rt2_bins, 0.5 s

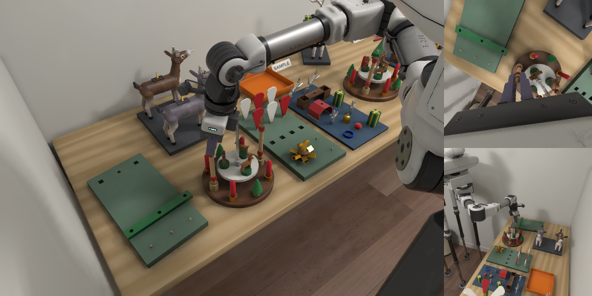R 591 226 165, 11 17 -98, 86 -50 1, 10. Base. Camera 43 370 679, 71 -22 -67, -33 -94 -4

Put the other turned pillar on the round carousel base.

0 128 128 128 128 128 128 193 128 128 128
